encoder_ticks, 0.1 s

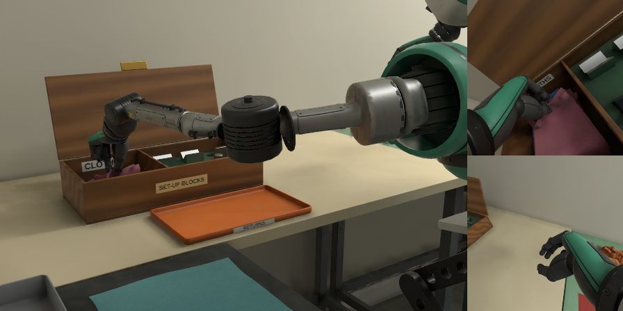R joints 117 80 -86 119 97 -60 52, 495 -210 242, 0 51 -86, 100 0 0, 18, tips 15 31 124, 24 63 125, 6 63 125, -10 41 66, -21 39 60. L joints 79 68 -65 57 94 -45 -19, 638 573 67, 18 0 -98, -98 0 -18, 0, tips 15 -37 126, 24 -52 126, 6 -51 127, -10 -43 56, -22 -42 51. Torso joints 204. Base. Camera -514 946 434, 82 -50 -27, -52 -85 -1
3375,2958,1071,3399,3155,1360,2636,18,15,31,124,24,63,125,6,63,125,-10,41,66,-21,39,60,2948,2827,1308,2695,3121,1540,1835,0,15,-37,126,24,-52,126,6,-51,127,-10,-43,56,-22,-42,51,204,0,0,2048

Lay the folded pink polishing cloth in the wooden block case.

3375,2959,1071,3399,3155,1360,2636,18,15,30,124,24,64,125,6,64,125,-10,41,66,-21,40,59,2940,2829,1309,2699,3124,1553,1834,0,16,-38,123,23,-59,125,7,-58,125,-10,-42,59,-21,-41,54,204,0,0,2048
